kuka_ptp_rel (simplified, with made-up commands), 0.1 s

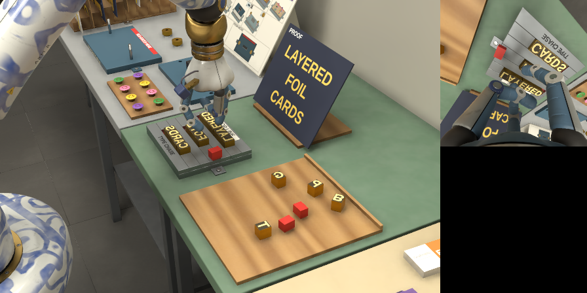R joints 22 41 28 90 -22 55 -56, 574 -23 65, 0 0 -100, 35 94 0, 35, tips 0 28 103, 21 12 147, -21 12 146. Torso joints 540. Base. Camera -186 -734 689, 62 56 -54, 65 -76 -4

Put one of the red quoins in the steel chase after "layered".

PTP_REL {A1 1.70, A2 -0.86, A3 0.04, A4 1.84, A5 0.08, A6 -0.92, A7 -1.56}
GRIP(35.2)
